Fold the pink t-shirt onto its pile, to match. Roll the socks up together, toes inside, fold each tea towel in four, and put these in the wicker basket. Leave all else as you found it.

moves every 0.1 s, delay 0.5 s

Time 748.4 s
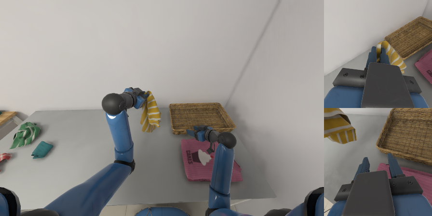C542 R545643358455558568586507551052e559658257 L476586373533543584578539450012e457637303 E500542

B482552504
B483549504
B484547504
B485544503
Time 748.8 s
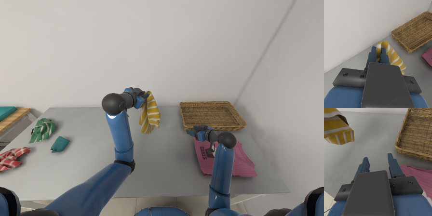C542 R545643358455558568586507551052e559658257 L477586373533543584578539450012e457637303 E500542

B486541503
B488537503
B489533502
B490528502
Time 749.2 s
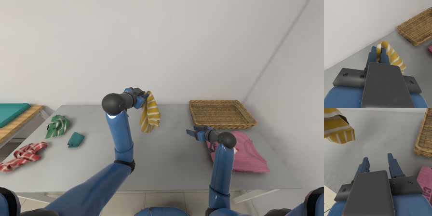C542 R545643358455558568586507551052e556658256 L477586373533543584578539450012e454637302 E500542

B492524502
B494520502
B495515501
B496509501
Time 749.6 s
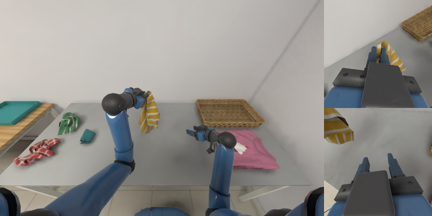C542 R545643358455558568586507551052e556658257 L477586373533543584578538450012e454637302 E500542

hold
hold
hold
hold
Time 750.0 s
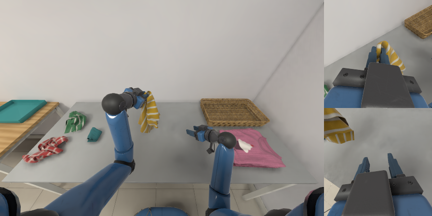C542 R545643358455558568586507551052e556658257 L477586373533543584578538450012e454637302 E500542

hold
hold
hold
hold
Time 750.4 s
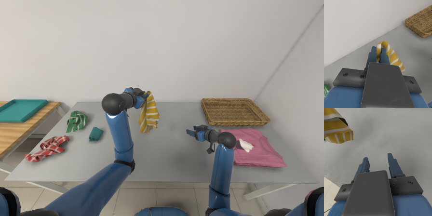C542 R545643358455558568586507551052e555658256 L476586373533543584578539450012e453637302 E500542

hold
hold
hold
hold
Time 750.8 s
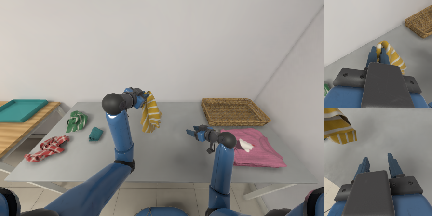C542 R545643358455558568586507551052e556658257 L477586373533543584578539450012e454637302 E500542

hold
hold
hold
hold
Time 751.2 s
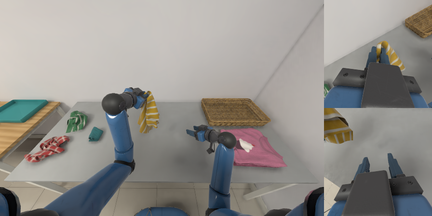C542 R545643358455558568586507551052e556658256 L476586373533543584578539450012e454637302 E500542

hold
hold
hold
hold
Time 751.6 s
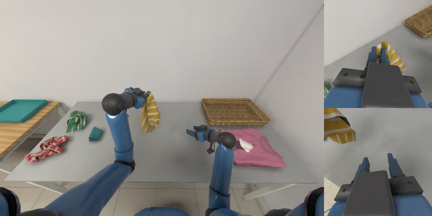C542 R545643358455558568586507551052e556658256 L476586373533543584578539450012e454637302 E500542

hold
hold
hold
hold
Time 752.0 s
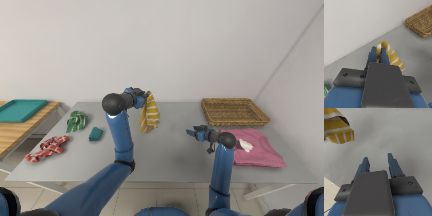C542 R545643358455558568586507551052e556658256 L476586373533543584578539450012e454637302 E500542

hold
hold
hold
hold
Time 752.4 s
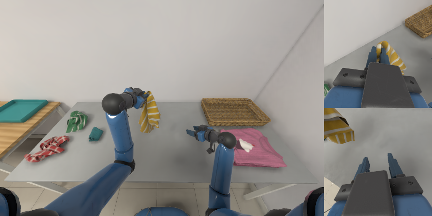C542 R545643358455558568586507551052e556658256 L476586373533543584578539450012e454637302 E500542

hold
hold
hold
hold
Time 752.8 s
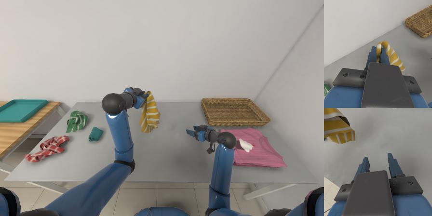C542 R545643358455558568586507551052e556658256 L476586373533543584578539450012e454637302 E500542

hold
hold
hold
hold
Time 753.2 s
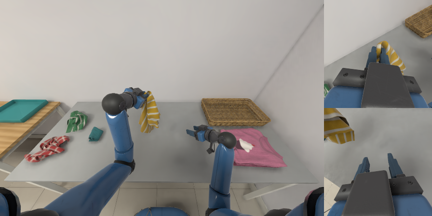C542 R545643358455558568586507551052e556658256 L476586373533543584578539450012e454637302 E500542

hold
hold
hold
hold
hold
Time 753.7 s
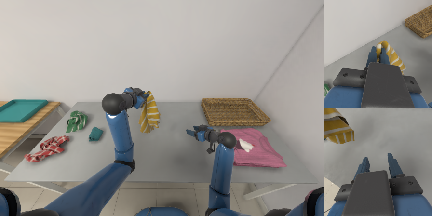C542 R545643358455558568586507551052e556658256 L476586373533543584578539450012e454637302 E500542

hold
R497501499499499502486 L500497499500501500500
R494503499497499503500 L501495498500502500500
R490506498495498505500 L501492497501503499500
R486508497493497508500 L502489496501505499500
R483509495492496511500 L502486495501507498500
R481510495491495512500 L502484494501507498500
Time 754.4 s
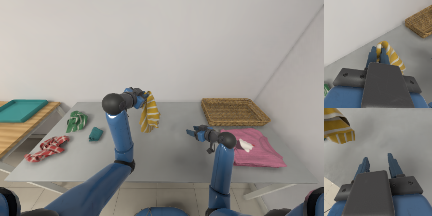C542 R545643358454558567585509551052e556658256 L477585373533543584577539450012e454637302 E500542

R480510494490495512500 L503483494501507498500
R481508494490495512500 L503483494501508498500
R482507493490495513500 L503484494501508498500
R482506493490495513500 L503484494501508499500
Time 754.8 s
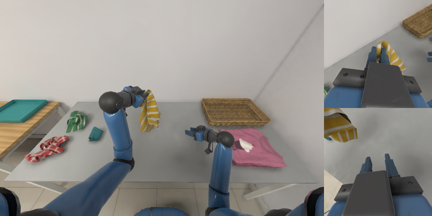C542 R540646357446558561582520553038e556658257 L477582372538542582575538446012e452634305 E500542

R483505494490495512500 L503484494501508499500
R484503494490495512500 L503485493501507498500
R485502493489495512500 L502486493501507498500
R486500493489495512500 L503485494501508498500
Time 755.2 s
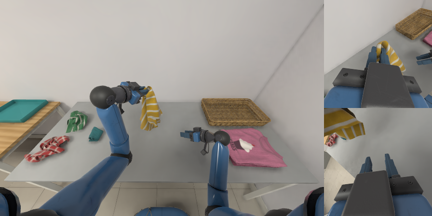C542 R530651354430554546571546554038e556657258 L479574369550539577569537437012e448630310 E500542

R486499492489495512500 L503485494501508498500
R487499491488495511500 L503485493501508498500
R487498491488495510500 L502486493501507498500
R487497491488495510500 L502486494501507498500
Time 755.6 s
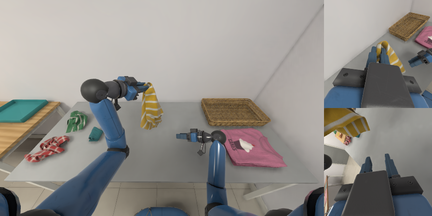C542 R524652352419547534558564550038e556657260 L480568367558537573563536431013e445625314 E500542

R488498491488494511500 L503486494501508498500
R489498491488495511500 L503486493501508498500
R490498491488495510500 L502487493501507498500
R491498491489495510500 L502487493502507498500
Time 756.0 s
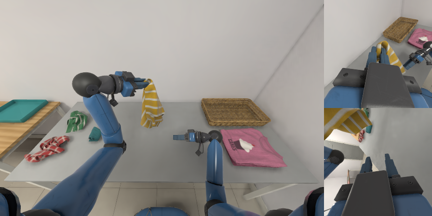C542 R517652348408536519540582540038e556657262 L481561363568534565555536424013e441621318 E500542

R492497491489495511500 L502487493502508498500
R492497492488495511500 L503488493501508499500
R493497493487495510500 L503489493501508499500
R495496494488495510500 L502489493501508498500
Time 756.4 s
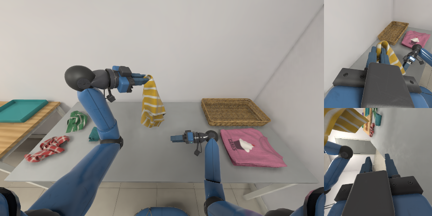C542 R513651344403524507525593528038e556656264 L482556361575531558547535419013e438616320 E500542

R496495494488494510500 L501490493501507498500
R496494494488494510500 L502489492501507498500
R496494495488494509500 L502489492501508498500
R496493495488494509500 L502490493501508498500
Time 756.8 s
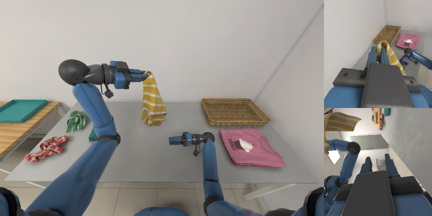C542 R509650341400508497508599512038e555656264 L483550358582529550539536415013e435613322 E500542

R497492495488494510500 L502491493501508498500
R498493495487494510500 L502491493501508498500
R498493496487494509500 L502491492501508498500
R499493497488494509500 L502491492501508498500
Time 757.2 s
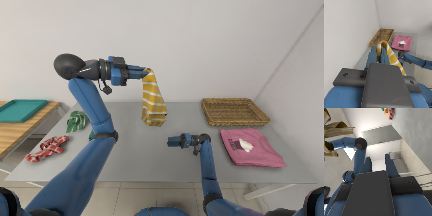C542 R507648338401492488493599493038e555656266 L484546355588526540530536412013e433610324 E500542

R500494498488495510500 L502491492501508498500
R500496499488495510500 L502492493501508498500
R501496499488494510500 L502493493502508498500
R502496500489494509500 L502493493501507498500
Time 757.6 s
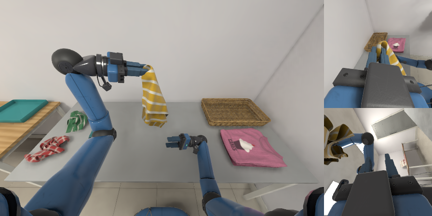C542 R506645336405473482479593470038e554656267 L485542352593522528519537409013e432608325 E500542

R501498500493496505500 L501495495500504499500
hold
hold
hold
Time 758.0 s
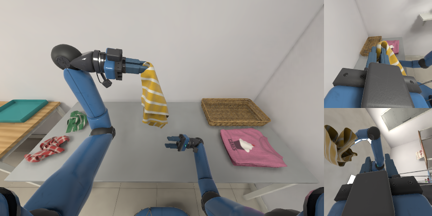C542 R506643336413455481469582452038e553655268 L486538348597519517509539408013e431606325 E500542

hold
hold
hold
hold
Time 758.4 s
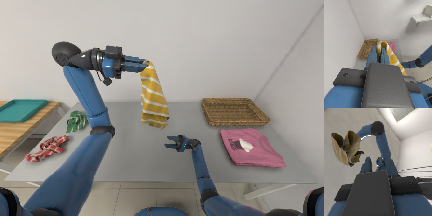C542 R506642336415450481467577446038e553655269 L486537347597518514506539408013e431605326 E500542

hold
hold
hold
R501499500495498505500 L500497496501504499500
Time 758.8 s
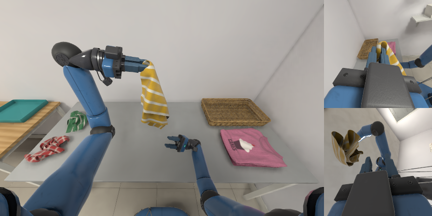C542 R506642336415450481467577446038e553655269 L486537347597518514506539408013e431605326 E500542

R502498501490495509500 L500494493501508498500
R503497502488493511500 L501493492501509498500
R504497503488493511500 L501493492501508498500
R505497503488494510500 L502493492501508498500
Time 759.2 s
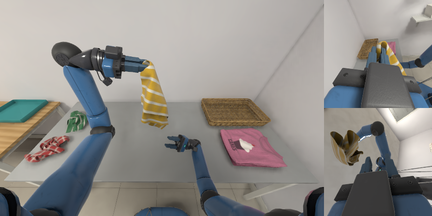C542 R506642336415450481467577446038e553655269 L486537347597518514506539408013e431605326 E500542

R506497503488494509500 L502493491501508498500
R505497503490494508500 L502494492501507498500
R505498503492495507500 L501496494501506498500
R504499503494497506500 L500497496501505499500
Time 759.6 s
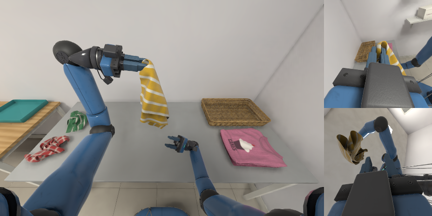C542 R507641336424437482463564433038e552655270 L486535345599516504497540408013e431603326 E500542

R502499502496498504500 L500498497501503500500
R501499501498499502500
hold
hold
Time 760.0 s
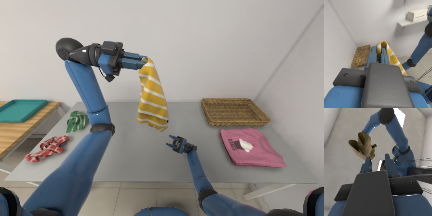C542 R509640338435425487462547420038e551654271 L487532341599513493488542410013e432602327 E500542

hold
hold
hold
hold
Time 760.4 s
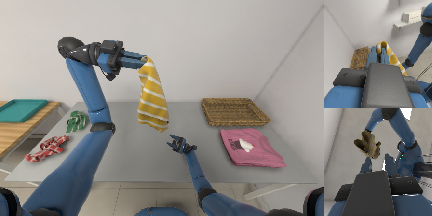C542 R510640338439421490462540417038e551654271 L487532340599513489485543411013e432602327 E500542

hold
hold
hold
hold
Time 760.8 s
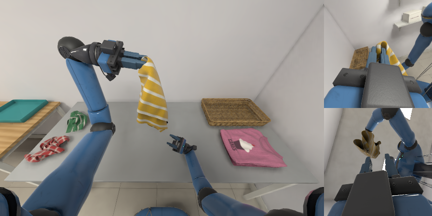C542 R510640338439421490462540417038e551654271 L487532340599513489485543411013e432602327 E500542

hold
hold
hold
hold
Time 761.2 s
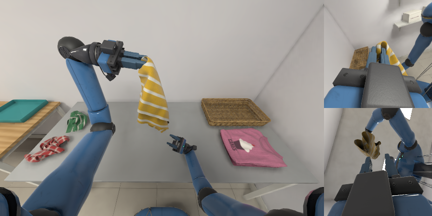C542 R510640339439421490462540417038e551654271 L487532340599513489485543411013e432602327 E500542

hold
hold
R498497499499500500500
R497494498499501501500
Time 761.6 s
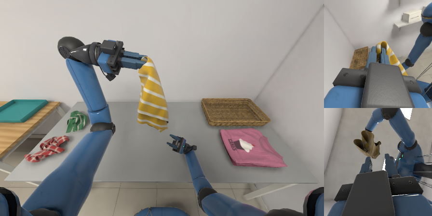C542 R510640338439421490462540417038e551654271 L487532340599513489485543411013e432602327 E500542

R495490497498501501500
R493487497498501502500
R490484497497502502500
R489482497496503503500
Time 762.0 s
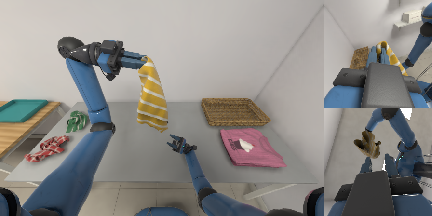C542 R510640338439421490462540417038e550655271 L487532340599513489485543411013e432602327 E500542

R489482497496503503500
R489481498497502503500
R488481499497502502500
R488481500
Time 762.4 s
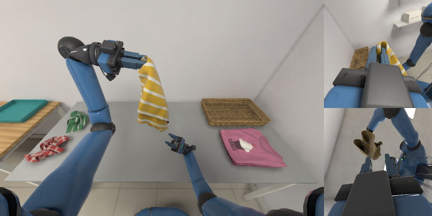C542 R507634337441420494459536416038e550656265 L487532340599513489485543411013e432602327 E500542

R488481500499501501500
R489481500
R489484500
R491486500
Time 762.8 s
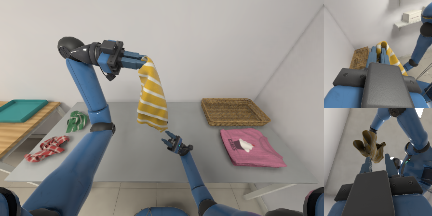C542 R501625337444417501454530416038e549657260 L487532340599513489485543411013e432602327 E500542

R494489500
R496493500
hold
hold
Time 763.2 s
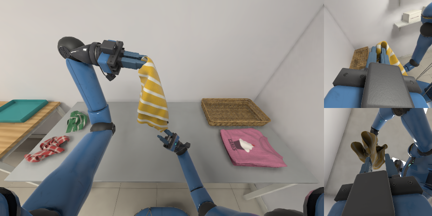C542 R496617337445417502454529416038e548657259 L487532340599513489485543411013e432602327 E500542

R500500500
hold
R500500500500500500462
hold
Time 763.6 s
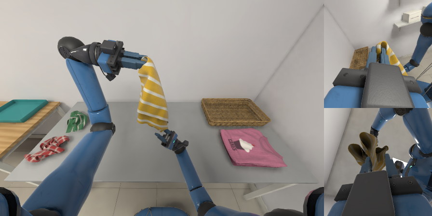C542 R494615337445417502453529416038e548657259 L487532340599513489485543411013e432602327 E500542

hold
hold
hold
hold
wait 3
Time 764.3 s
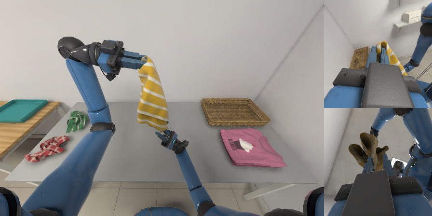C542 R494615337445417502453529416006e548657259 L487532340599513489485543411013e432602327 E500542

hold
hold
hold
hold
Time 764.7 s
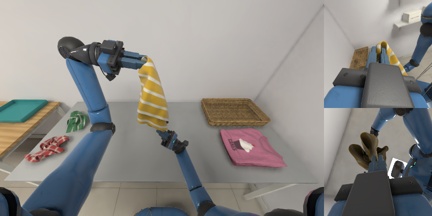C542 R494615337445417502453529416005e548657259 L487532340599513489485543411013e432602327 E500542

hold
hold
hold
hold
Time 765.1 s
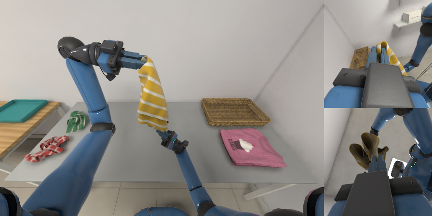C542 R494615337445417502453529416005e548657259 L487532340599513489485543411013e432602327 E500542

hold
hold
hold
hold
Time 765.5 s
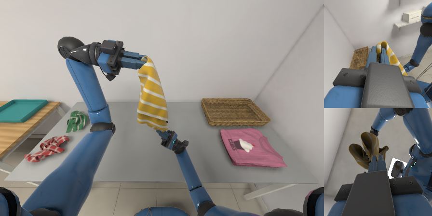C542 R494615337445417502453529416005e548657259 L487532340599513489485543411013e432602327 E500542

hold
hold
hold
hold
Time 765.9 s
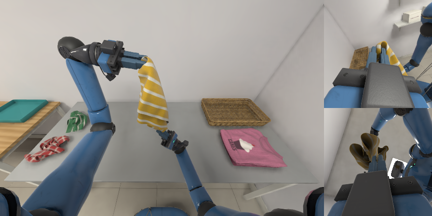C542 R494615337445417502453529416005e548657259 L487532340599513489485543411013e432602327 E500542

hold
hold
hold
hold
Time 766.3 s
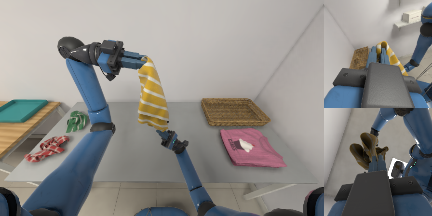C542 R494615337445417502453529417005e548657259 L487532340599513489485543411013e432602327 E500542

hold
hold
hold
hold
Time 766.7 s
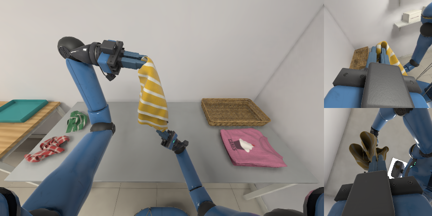C542 R494615337445417502453529416005e548657259 L487532340599513489485543411013e432602327 E500542

hold
hold
hold
hold
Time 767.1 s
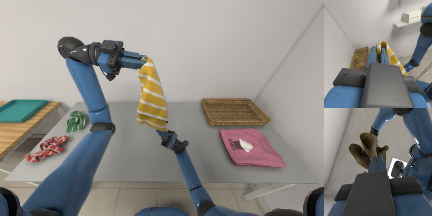C542 R494615337445417502453529416005e548657259 L487532340599513489485543411013e432602327 E500542

hold
hold
hold
hold
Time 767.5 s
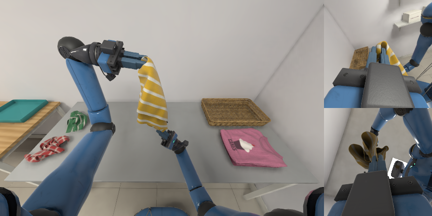C542 R494615337445417502453529416005e548657259 L487532340599513489485543411013e432602327 E500542

hold
hold
hold
hold
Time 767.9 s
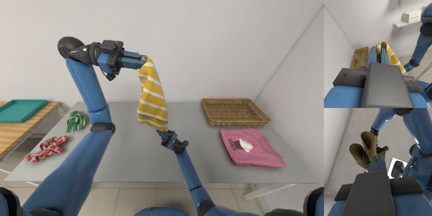C542 R494615337445417502453529416005e548657259 L487532340599513489485543411013e432602327 E500542

hold
hold
hold
hold
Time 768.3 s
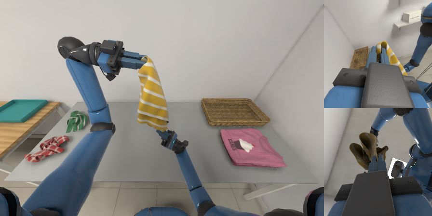C542 R494615337445417502453529416005e548657259 L487532340599513489485543411013e432602327 E500542

hold
hold
hold
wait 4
R502495501501499499500 L499499500
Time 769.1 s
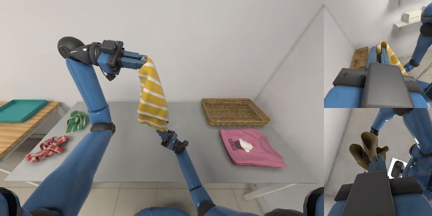C542 R494615337445417502453529416005e548657259 L487532340599513489485543411013e432602327 E500542

R504491502501497499500 L497499500
R506485504502496498500 L494500501
R507480505503494497500 L492500502500499500500
R509474506504493496500 L491500503
R511470507505492495500 L489501503500498500500
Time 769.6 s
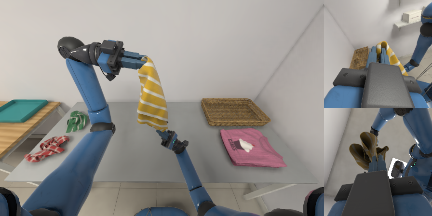C542 R495613337444417500455530416005e548657259 L486532340599513489485543411013e432601327 E500542

R513468506505491495500 L488501503
R513468506505491495500 L488501503500499500500
R512468504505491495500 L488501504500498500500
R512467503505491495500 L488502504
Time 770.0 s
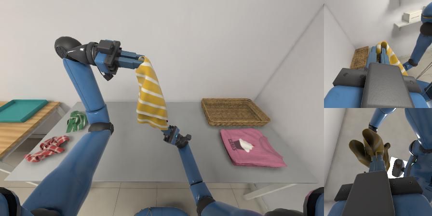C542 R498606339441420493463535414002e548656265 L484532341599513490486543411013e429601327 E500542

R512468503504492493500 L487503503500498500500
R513468502503493491500 L487505503
R513469501503494489500 L487508504500498500500
R512469502503495489500 L487510504
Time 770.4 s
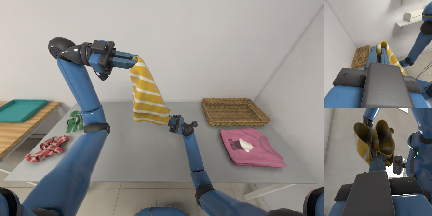C542 R503592342437426478478544413002e549652277 L478532343599513493488543410013e425602326 E500542

R512469501503495488500 L487512504500498500500
R512469501502496488500 L487515505500498500500
R511468500502496487500 L488517505500498500500
R509468499502497487500 L490517504500498500500
